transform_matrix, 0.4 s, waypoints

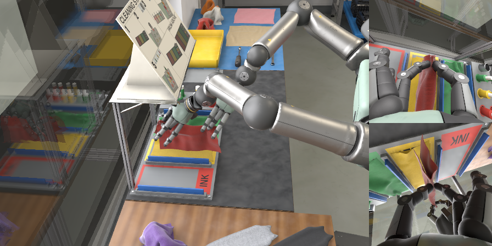R 632 9 152, 50 33 -80, -17 94 28, 0, tips 0 -3 143, 23 85 142, 0 14 147, -23 88 141. L 804 51 163, 75 -5 -65, 18 -94 28, 1, tips 0 12 144, 23 -86 141, 0 -7 145, -23 -87 141. Base. Camera 257 1256 1097, 29 -76 -58, -95 -31 -7
right matrix: -0.848 -0.170 0.501 0.632 0.006 0.944 0.330 0.009 -0.530 0.283 -0.800 0.152; gripper: 0.000; thumb: 0.000 -0.003 0.143; index: 0.023 0.085 0.142; middle: 0.000 0.014 0.147; ring: -0.023 0.088 0.141
left matrix: 0.630 0.184 0.754 0.804 0.331 -0.942 -0.046 0.051 0.702 0.279 -0.655 0.163; gripper: 0.001; thumb: 0.000 0.012 0.144; index: 0.023 -0.086 0.141; middle: 0.000 -0.007 0.145; ring: -0.023 -0.087 0.141
base: 0.000 0.000 0.000

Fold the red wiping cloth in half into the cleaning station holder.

right matrix: -0.848 -0.170 0.503 0.648 0.006 0.944 0.330 0.026 -0.531 0.283 -0.799 0.151; thumb: 0.000 -0.001 0.143; middle: 0.000 0.006 0.144; ring: -0.023 0.092 0.137
left matrix: 0.626 0.182 0.758 0.821 0.328 -0.944 -0.044 0.067 0.708 0.276 -0.651 0.161; gripper: 0.000; thumb: 0.000 0.010 0.143; index: 0.023 -0.085 0.141; middle: 0.000 -0.005 0.144; ring: -0.023 -0.086 0.140
